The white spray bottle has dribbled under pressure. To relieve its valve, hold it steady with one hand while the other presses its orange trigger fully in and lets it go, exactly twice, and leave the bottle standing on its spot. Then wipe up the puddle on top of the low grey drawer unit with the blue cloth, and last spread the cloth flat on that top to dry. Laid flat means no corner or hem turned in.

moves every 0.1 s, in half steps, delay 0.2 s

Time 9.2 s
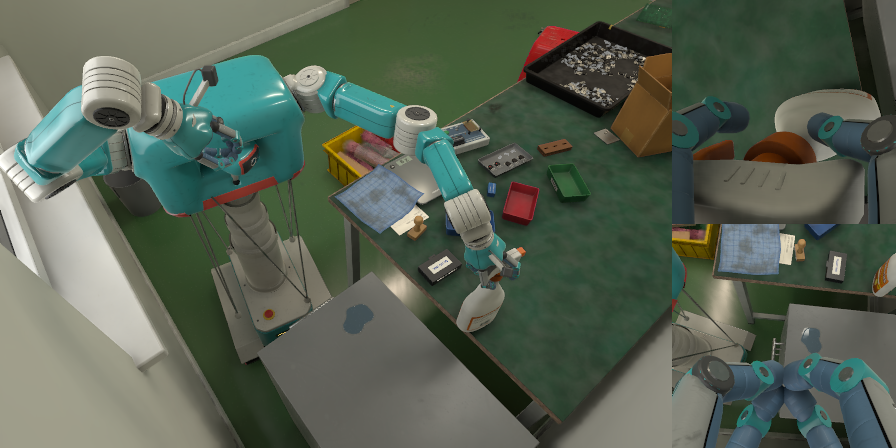C551 R447617389547581536507537407004t500491621i508500621m500508621r492500621e366618385 L575702377542590488461506408033t500527623i535500623m500481624r477500624e536664454

Rt500505498i493500497m500493497r507500497 Lt500488495i483500495m500516491r518500492
Rt500512493i483500489m500483489r517500489 Lt500477489i468500486m500529480r531500481
Rt500498501i502500501m500502501r498500501 Lt500473485i462500479m500537470r539500471
Rt500496502 Li474500487m500536469r539500469
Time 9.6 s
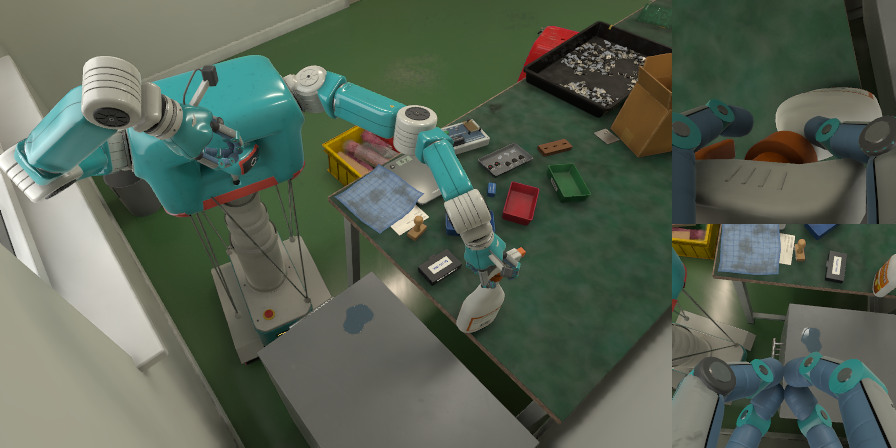C551 R447617389547581536507537407001t500493621i506500620m500507621r494500620e366618385 L575702378542590489461507408025t500522621i524500620m500484623r479500623e536664453

Lt500477487i477500489
L500496500m499535470r539500469
Li477499489m499535470
Li477499489m498536470r539499469
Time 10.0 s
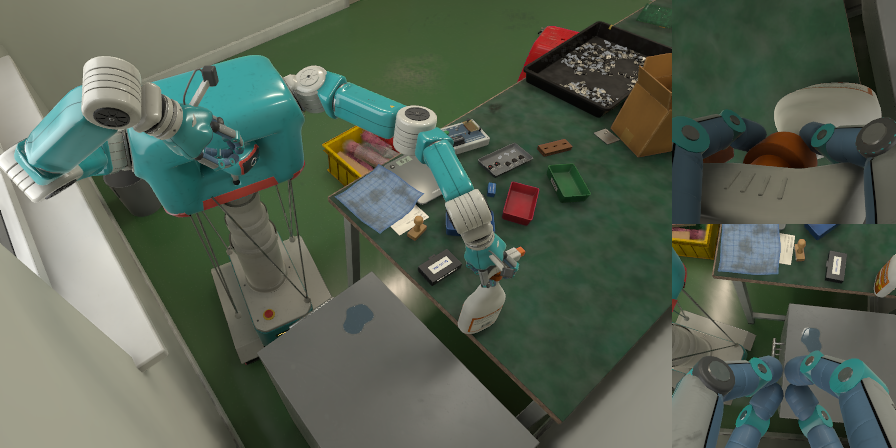C551 R447617389547581536507537407009t500489623i510500623m500511623r490500623e366618385 L575702377542590489461507408023t500521621i523500619m500485622r479500623e536664453

Li477499489m498536469r539499469
Li477499489m498535469r539499469
R500498503502500499500 L498492501i477499490m497535469r539499469
R504502502503498498500 L498484501i477499490m497535469r539499469
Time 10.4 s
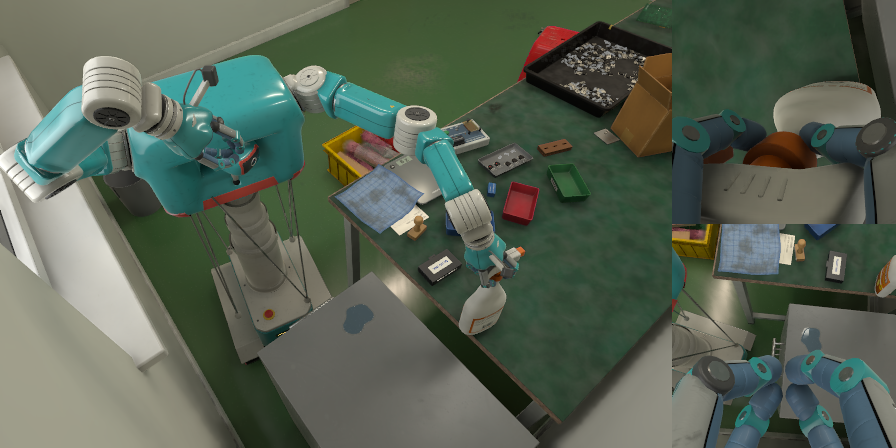C551 R447617389547581536507537407009t500489623i511500623m500511623r489500623e366618385 L575702377542590489461507408023t500521621i523500619m500485623r480500623e536664453

R510506503501498494500 L500470500t499478487i478498490m497535469r538499469
R513508505501496492500 L498452501t499478487i478498490m496535470r538499469
R513510505503494488500 L492438506497504500500t499477487i478498490m496536469r538499469
R519516506505494487500 L484432509499510498500t499477487i479498490m496536468r538499469
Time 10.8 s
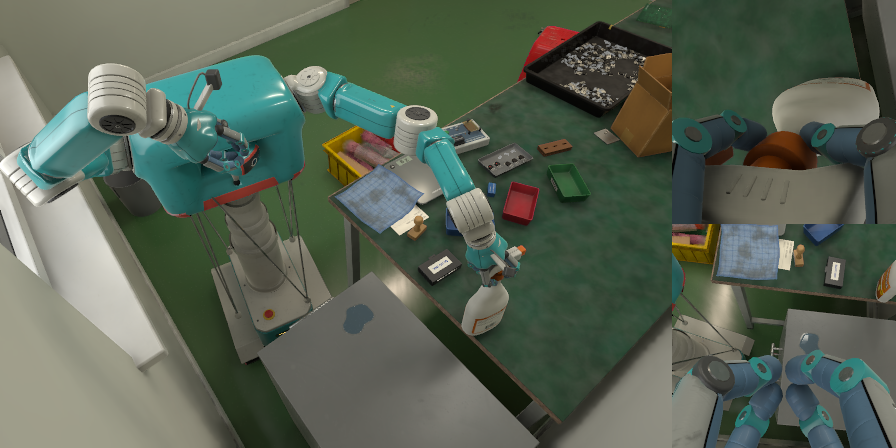C551 R450619389549578538510538408009t500489623i511500623m500511623r489500623e366619383 L575699377542590489461507408023t500521621i522500620m500485623r481500623e535662453

R523518505506494484500 L479440512499518498500t499477487i479498491m496536468r538499468
R523520505506492484500 L472456515497526500500t499478487i480498491m496536468r538499468
R522518504504492485500 L465466523497530500500t499478487i480498492m495536468r538498468
R523518505504494485500 L461470525499534498500t499478487i481498492m495536468r538498467
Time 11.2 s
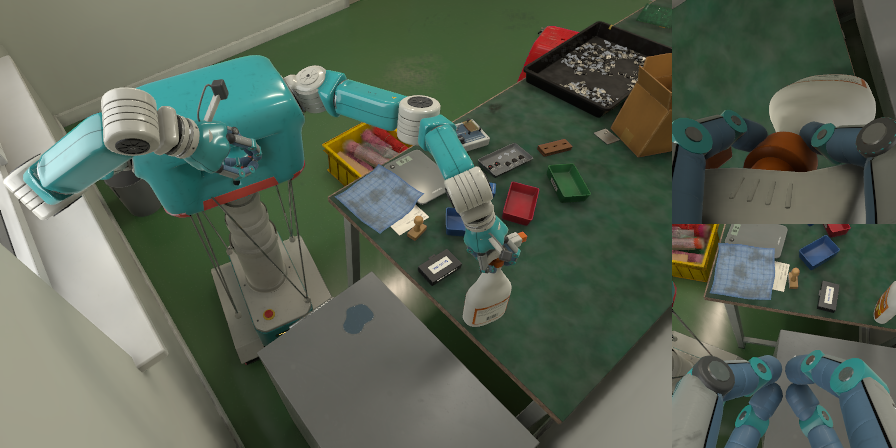C551 R455623390556571544519540410009t500489623i511500623m500511623r489500623e367625380 L571688379540590483449506414023t500521621i522500620m500485622r481500623e539658458

R523518505506494484500 L461472525500536500500t499478487i481498492m495536468r539498467
R523518505506494484500 L460472523498536501500t499478487i481498492m495536467r539498466
R524518503506494484500 L460474523498536501500t499478487i481498492m495536467r539498466
R523520505504494485500 L461474525500536500500t499478487i482498493m495536467r539498466
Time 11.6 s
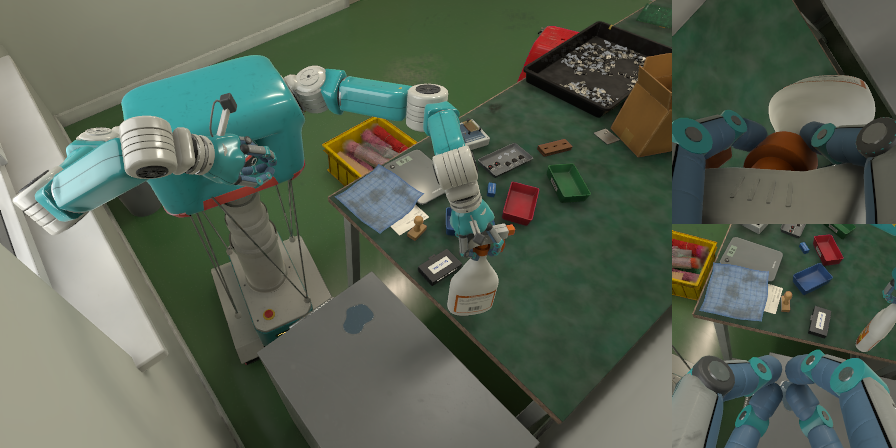C551 R461627390561562549529541413009t500489623i511500623m500511623r489500623e368632377 L563684384534590473428506431023t500521621i522500620m500485622r481500623e544657468

R523518505504494485500 L461472525500536500500t499478487i482497493m495536467r538498467
R523518505504496482500 L461472525497536500500t499478487i483497493m495536466r539498465
R525520504504496482500 L461472525497536500500t499478487i483497493m494536466r539498465
R522518504504494485500 L462472522498536501500t499478487i483497493m494536466r539498465
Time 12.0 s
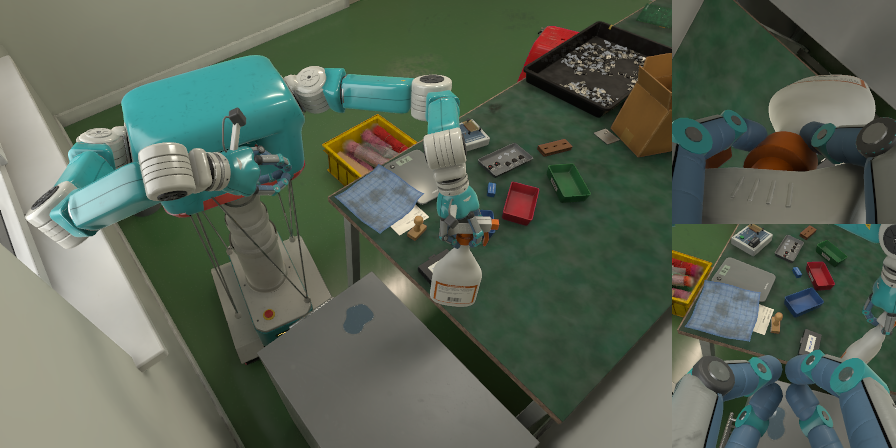C551 R467632391566552554537540416009t500489623i511500623m500511623r489500623e370640374 L555681389526590464412507454022t500521621i522500620m500485622r481500622e548656476

R523518505504494485500 L462474522498536501500t499478487i483497494m494536466r538498466
R525518504506496484500 L461474525498536501500t499478487i484497494m494536466r538498466
R525518504506496484500 L461472525500536500500t499478488i484497495m494536466r539498465
R523518505504496482500 L462472522498536501500t499478487i484497494m494536465r538498466
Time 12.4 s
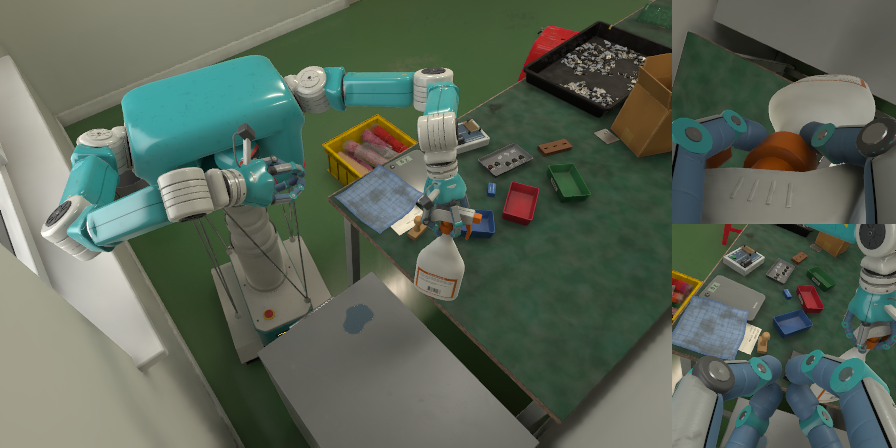C551 R474637391570541559546537419009t500489623i511500623m500511623r489500623e373647373 L546677394513590458402507483022t500521621i522500620m500486622r481500622e549655482

R523520505504496482500 L463474524498536501500t499478488i485497495m494536466r539498465
R525520504504496485500 L463472524498536501500t499478488i485497495m494536466r539498465
R525518504504496485500 L463472524498536501500t499478487i485497494m493536465r539498464
R525518504504498482500 L463472524498536501500t499478488i485497495m493536465r538498466
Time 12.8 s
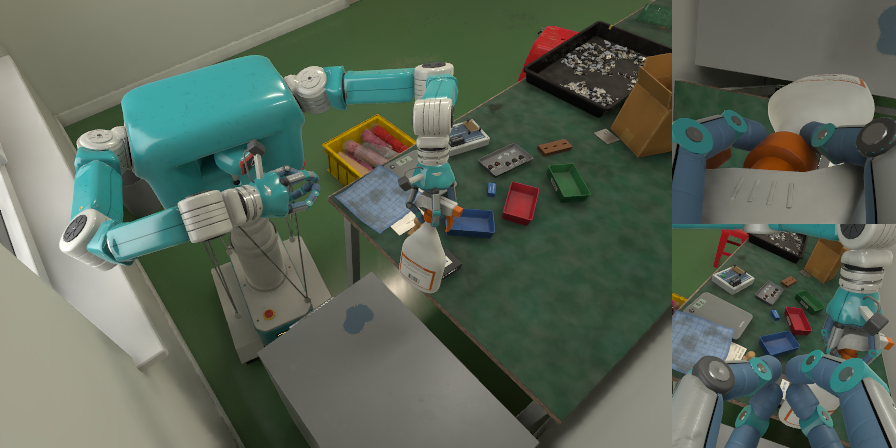C551 R481642391572530562553534422009t500489623i511500623m500511623r489500623e377656373 L538673398501590456401506511022t500521621i522500620m500486622r481500622e550654486

R525520504504498482500 L463474524500536500500t499478488i486497495m493536465r539498464
R525518504504496485500 L463472524500536500500t499478488i486497495m493536465r538498466
R525518504504496485500 L463472524498536501500t499479488i486497495m493537465r539498465
R523520505504498482500 L462472522498536501500t499479488i487496496m493537465r539498465
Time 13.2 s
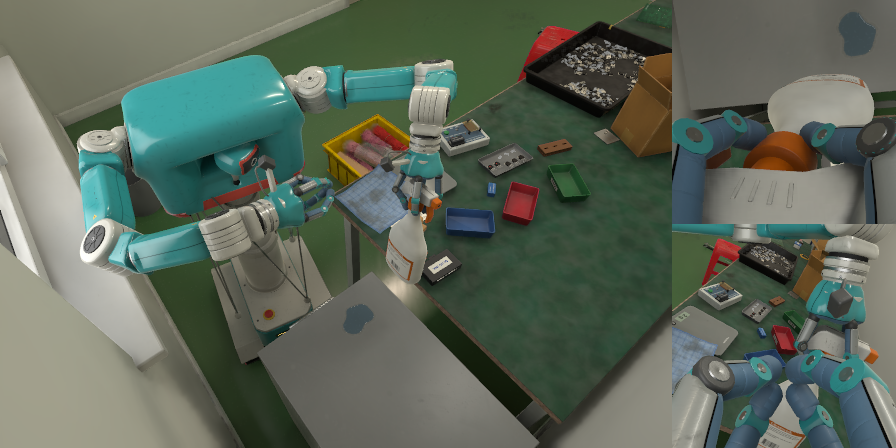C551 R486646392573520565559530425009t500489623i511500623m500511623r489500623e382664374 L530669402491590458407507535022t500521621i522500620m500486622r482500622e550653488

R523518505504498482500 L462474522498536501500t498479488i487496496m493536465r539498465
R525520504506498484500 L462472522498536501500t498479488i487496496m492536465r538498466
R526520506506498484500 L463474524498536501500t498479488i487496496m492536465r539498464
R526520506503500483500 L463474524498536501500t498479488i488496496m492536465r538498465
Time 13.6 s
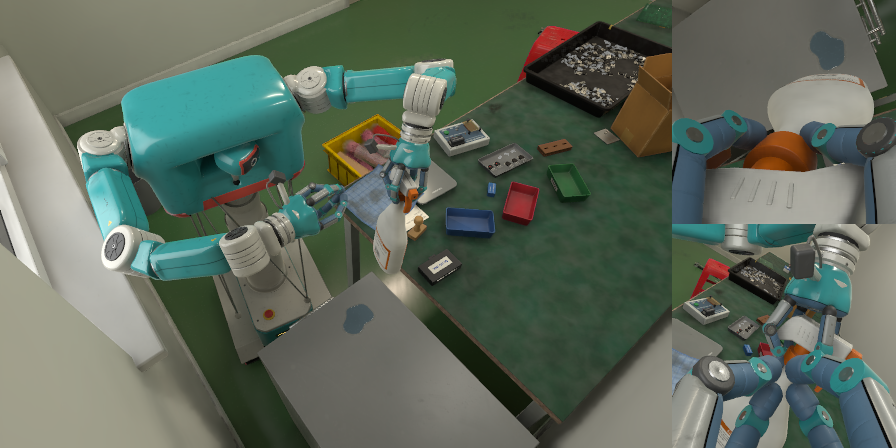C551 R492651392574508567564525427009t500489623i511500623m500511623r489500623e388672378 L522666407479590462420507560022t500521621i522500621m500486622r482500622e550653488

R525518504503500483500 L463474521500536500500t498479488i488496496m492536464r539498464
R525518504506498484500 L463472521500536500500t498479488i488496496m492536465r538498465
R525518504506498484500 L465474520500534503500t498479488i489496496m492536464r539498464
R522516504502500486500 L470476519500530503500t498479488i489496496m492537464r539498463
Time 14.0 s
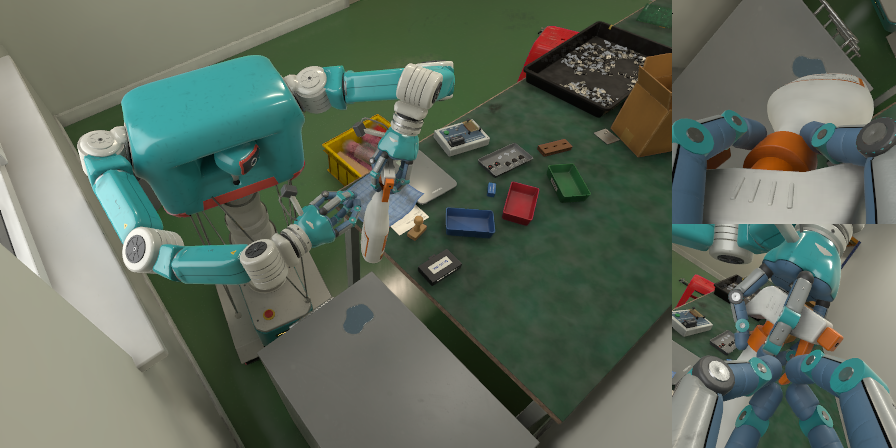C551 R498656392573496568567519428009t500489623i511500623m500511623r489500623e394678383 L514662411470590469440507580022t500521621i522500621m500486622r482500622e550653485

R515510504502500489500 L474478516498522501500t498479488i489496496m492536464r538498465
R510506503503500493500 L482484513500516500500t498479488i489496496m492537464r538497465
R505502504 L490488507501510502500t498479488i489496496m492536464r538497465
R501498504499500498500 L496490505t498479488i490496496m492536464r539498464
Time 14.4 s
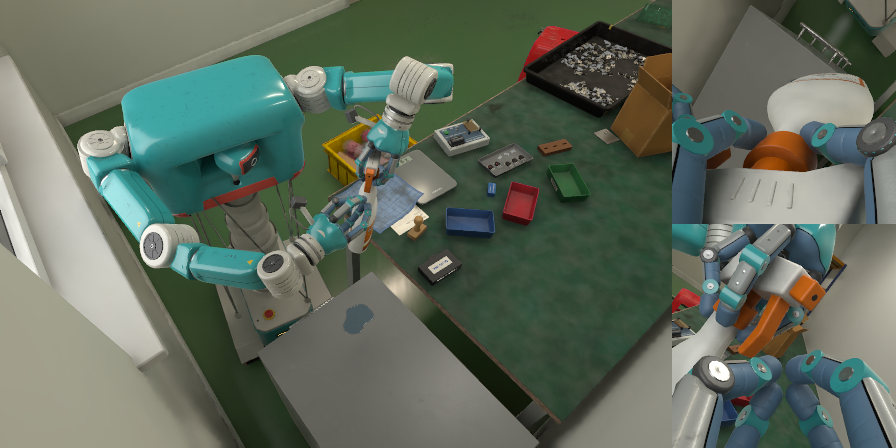C551 R502659393572488568569515429009t500489623i511500623m500511623r489500623e399680387 L508659414465590475456507589022t500521621i522500621m500486622r482500622e549653483

Lt498479488i489496496m492536465r538497466
Lt498479488i490496496m492536464r538497465
Lt498479489i489496497m492536465r538497466
Lt498479488i490495497m492536464r538497465
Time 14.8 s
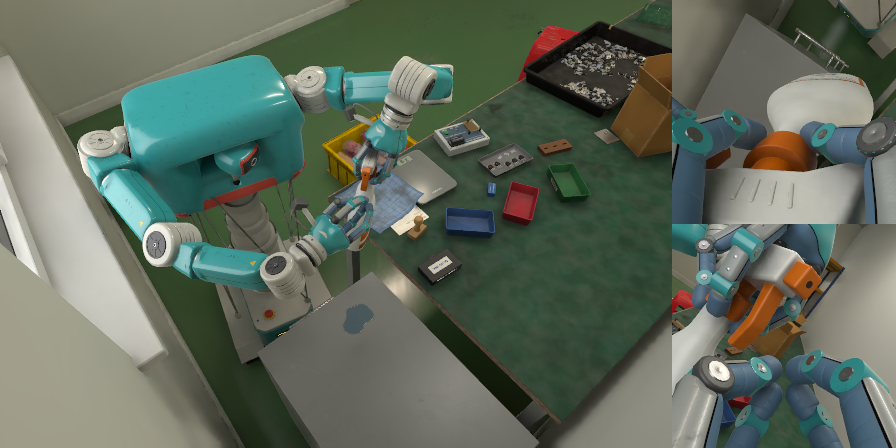C551 R503659393572488568569514429009t500489623i511500623m500511623r489500623e400680388 L508659415464590476457507590022t500521621i523500621m500486622r482500622e549653482

R498496501 L500490503t498479488i490495497m492536464r538497465
L500490503500500503500t498479489i489495497m492536465r538497465
R497494502 Lt498479489i489495497m492536465r538497465
Lt498479488i489495496m492536464r538497465
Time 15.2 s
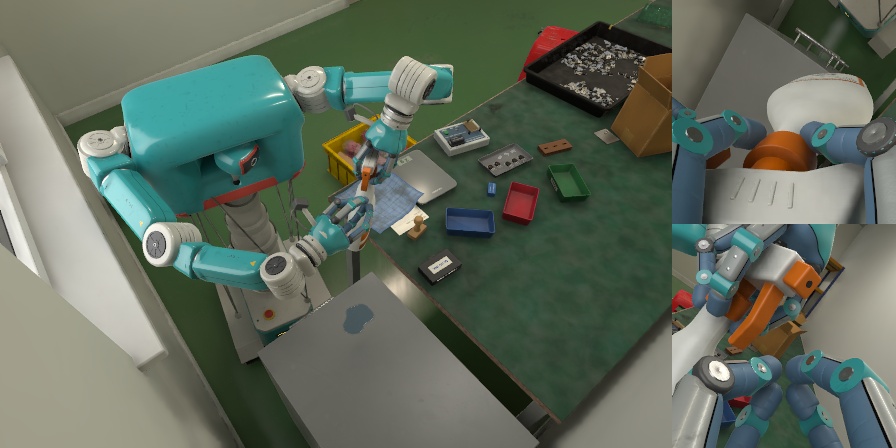C551 R503659393572488568569514429009t500489623i511500623m500511623r489500623e400679388 L508659414463590476457507590022t500522621i523500621m500486622r482500622e549653482

Lt498479488i490495496m492536464r538497464
Lt498479488i490495496m492536464r538497464
Lt498479488i490495496m492536464r538497465
R499498508 Lt498479489i490495497m492536465r538497466
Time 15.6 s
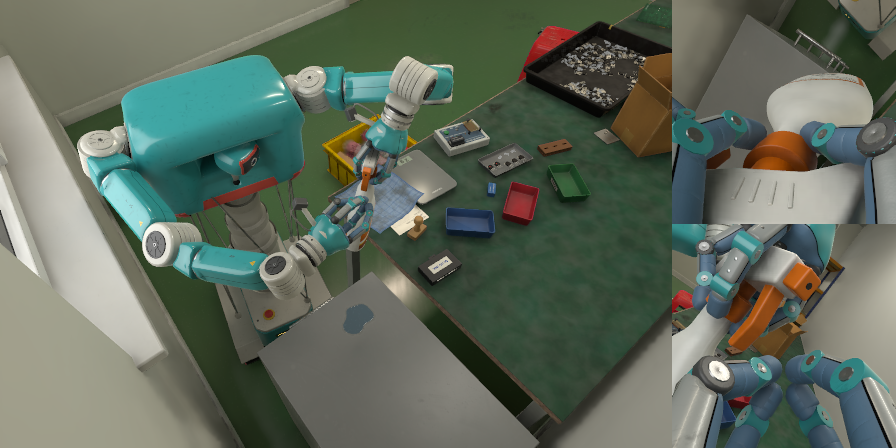C551 R503659393572488568569514429009t500489623i511500623m500511623r489500623e400679388 L508659414463590476457506590022t500522621i523500621m500486622r482500622e549653482

R502498516 Lt498479488i490495497m492536464r538497465
R503498522 Lt498479488i490495497m492536464r538497465
R505496528 Lt498479489i490495497m492536465r538497465
R508496531 Lt498479489i490495497m492536465r538497465
